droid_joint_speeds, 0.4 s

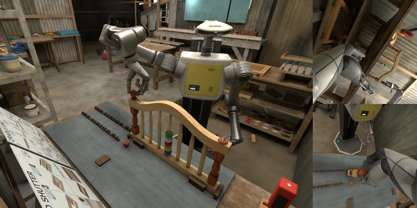R joints 115 87 -89 115 136 -89 -67, 487 -331 1057, 16 -31 -94, -44 83 -35, 26, tips 15 29 134, 26 71 136, 7 71 135, -11 45 61. L joints -39 10 -5 101 143 -62 18, 259 138 634, 32 -56 77, -84 22 50, 104, tips 9 10 133, 25 -112 135, 6 -113 135, -11 -113 131. Torso joints 571. Base. Camera 1168 -89 1395, -85 -17 -49, -20 98 2

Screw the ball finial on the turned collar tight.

[0.19, 0.17, -0.25, 0.22, -0.44, 0.47, 2.05, 0.89, 0.000, 0.000, 0.000, 0.000, 0.000, 0.000, 0.000, 0.000, 0.000, 0.000, 0.005, -0.002, 0.00, 0.00, 0.00, 0.01, 0.00, 0.01, 0.00, 0.00, 0.000, 0.000, 0.000, 0.000, 0.000, 0.000, 0.000, 0.000, 0.000, 0.000, 0.000, 0.000, -0.002, 0.000, 0.000, 0.000]
